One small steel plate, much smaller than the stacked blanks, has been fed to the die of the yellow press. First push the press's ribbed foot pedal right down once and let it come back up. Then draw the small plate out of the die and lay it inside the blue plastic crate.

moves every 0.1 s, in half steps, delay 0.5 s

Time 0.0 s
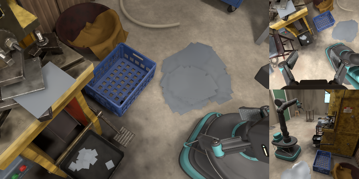C562 R544594282466584541585509552096e637582308

hold
R499508503501502497500
R494520507502502495500
R489544515502506495500
R483570523502514495500
R475594531496524500500
R470612533485534512500
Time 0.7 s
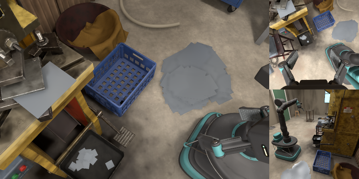C562 R544594282466585542585508552096e637582308

R468618535476540522500
R470616535471544526492
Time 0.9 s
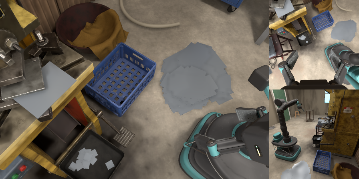C562 R543598283469585543586506550096e637582308

R471612532467546525500
R473608529466548523477
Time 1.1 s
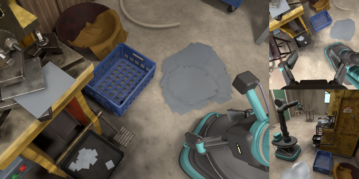C562 R540608286473585545590506543096e636582308

R473604529468548523500
R474602527468550523463
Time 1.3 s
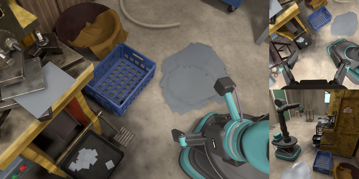C562 R537621290473587542594515529096e638582309

R476600526467550521500
R476598526466550519478
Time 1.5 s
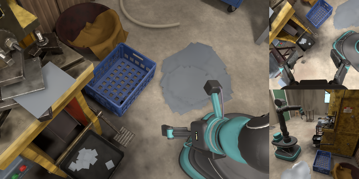C562 R534633293472589536596526511096e639582310

R476596526468550516500
R477596524468552516476
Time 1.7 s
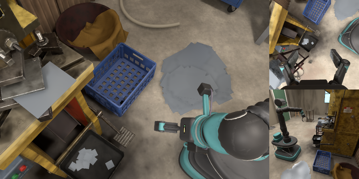C562 R531644296471590531594533490081e639582310

R477596524470552516500
R477594524469552514478
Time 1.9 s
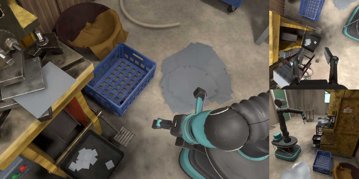C562 R528655299470592526587538469057e637582310

R479594523469552514500
R479592523469552514489
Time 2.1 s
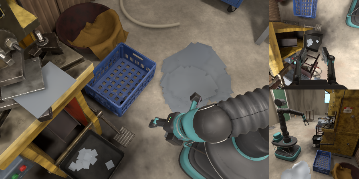C562 R526665302469593521578538450041e634583309

R478592521470554511500
R478592521470554511495
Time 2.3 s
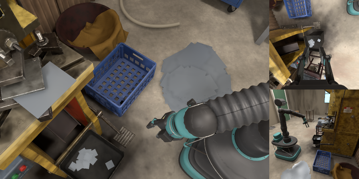C562 R523678305467593516561534428023e630583309

R481592522470554511500
R481590522470554511500
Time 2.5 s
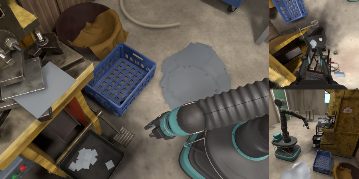C562 R521685307466593513549529418011e625584309

R480592520472554510500
R480592520472554510500
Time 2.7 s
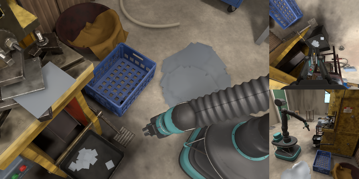C562 R519695309464593509530521407003e618585309

R480592520472552510500
R481592522472554510500
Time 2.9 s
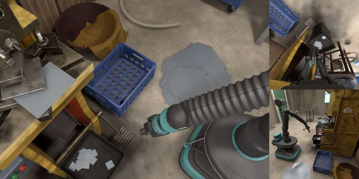C562 R517705312462592506511511401000e611587310

R481594522472554510500
R481596522473554512500
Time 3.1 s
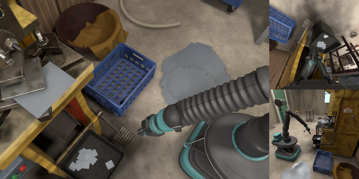C562 R515714314460592504491501400000e603589311

R480598520473554512500
R480598520473554512500
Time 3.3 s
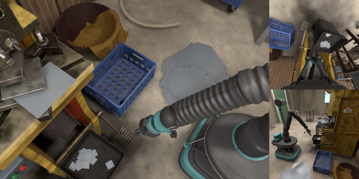C562 R513724316458591503472490404000e594593312

R479608523476550511500
R477620525480544510500
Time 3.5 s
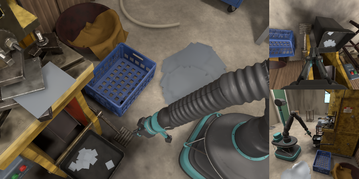C562 R511734318455589502454479413000e585598314

R479622523486530503500
R480608520493516498500
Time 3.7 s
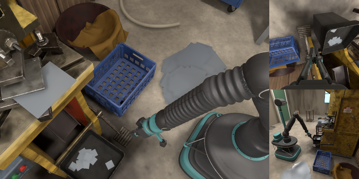C562 R509744320452588503440469427000e575605316

R485582516499506496500
R491554510499502498500
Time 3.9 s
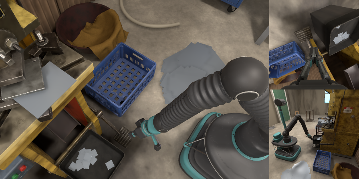C562 R506755323449586504429461442000e566613318

R495526504
R498510501500500500500
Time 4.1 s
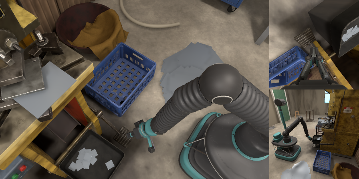C562 R504771326449586506422457455000e557625320

R500502500
hold
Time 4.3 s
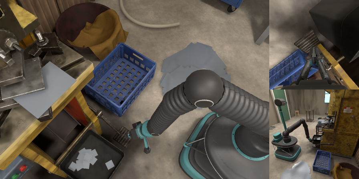C562 R503778327450586506421457456000e551633321

hold
R504506499
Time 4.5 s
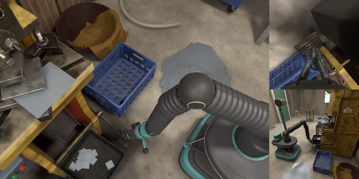C562 R502781328450587506421457457000e550636322

R507514495
R505522496
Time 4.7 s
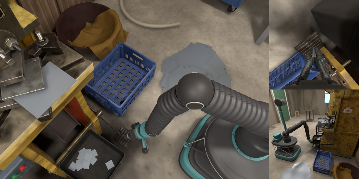C562 R502781328450587506421457457000e549636322

R502526499
R495532504
R488534509
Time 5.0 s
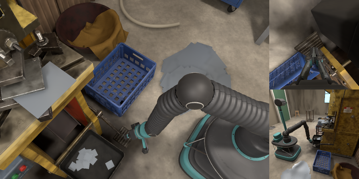C562 R502782328450587506421457457000e549637322

R480548514
R476554515
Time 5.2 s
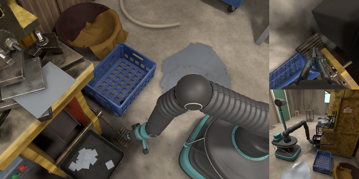C562 R503784327450587506421457457000e548638322

R475552518
R475550518
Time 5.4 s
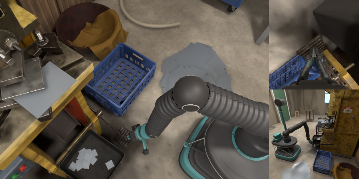C562 R503786327450587506421457457000e547640322

R474546516
R476542515
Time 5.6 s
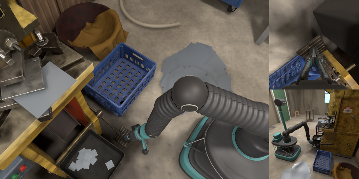C562 R502789328451587505420458457000e546643323

R478536515
R480534514
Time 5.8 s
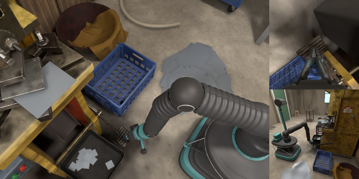C562 R500792329451587505420458457000e545646324

R480532514
R480532514
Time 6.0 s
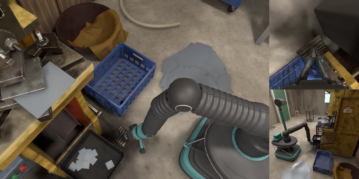C562 R499794330452587504420458457000e544648325

R480532514
R480532514
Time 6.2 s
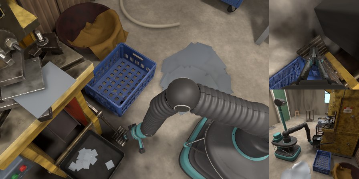C562 R499795330452588504420458457000e544649325

hold
hold
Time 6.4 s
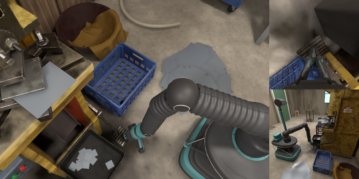C562 R498795331452588504420458457000e544650326

R485522510
R491508505
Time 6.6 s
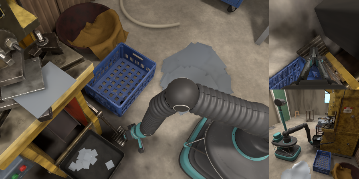C562 R498796331452588504420458457000e544650326

R498492501
R503480497
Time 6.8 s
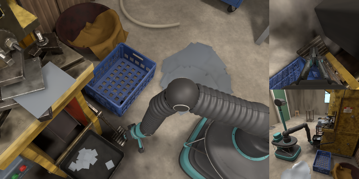C562 R498796331452588503420458457000e544650326

R506474493
R508468493
R508452493
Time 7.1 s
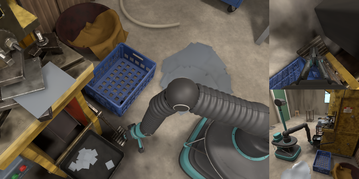C562 R499795330452588503420458457000e544648325

R508430493
R507392491502504506500
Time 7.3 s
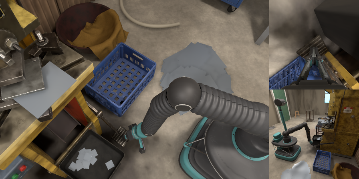C562 R500791329452588504420458457000e546644324

R502372493500506511500
R496364495499512520500
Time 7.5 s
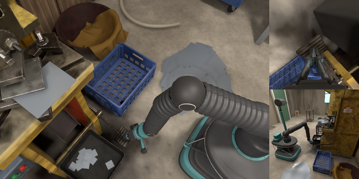C562 R502787328452587504420458457000e548640323

R490364497498518529500
R485364495498524539500
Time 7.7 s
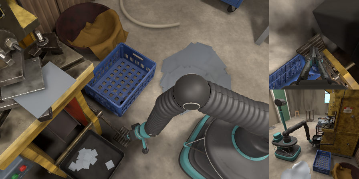C562 R503781328451587505420458457000e551634322

R483362494496528546510
R478362493495530551506
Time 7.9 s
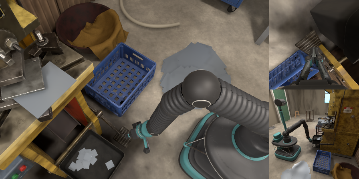C562 R504769327449586507421456458000e558623320

R473362491495532551517
R470364488495532551500
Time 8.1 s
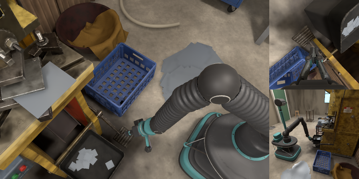C562 R503755326442581509423449462000e567613318

R469364486497532550532
R467364485497530550500
